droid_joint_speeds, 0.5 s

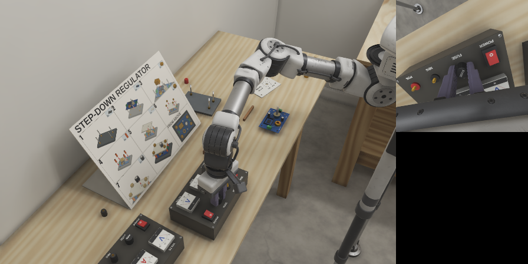R joints -33 108 -98 78 -71 86 110, 424 568 80, 1 0 -100, 2 100 0, 19. Torso joints 628. Base. Camera 43 1054 930, 48 -53 -70, -76 -65 -4

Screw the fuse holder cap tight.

[-0.02, 0.11, -0.14, -0.01, 0.14, -0.10, 1.59, 1.00, 0.000, 0.000, 0.000, 0.000]
